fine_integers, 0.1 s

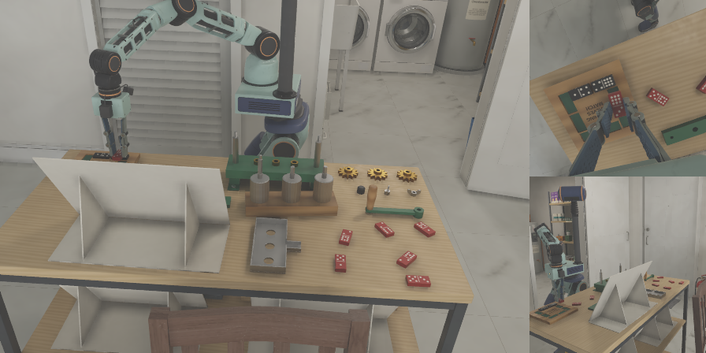R 397 534 77, 0 0 -100, -100 0 0, 26. Base. Camera -245 1795 794, 12 -85 -51, -99 -15 3
39681,53363,7656,22152,-22255,-27,2590,0,0,0

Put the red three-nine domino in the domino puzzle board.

40142,53146,6056,23267,-21233,90,0,1,0,0
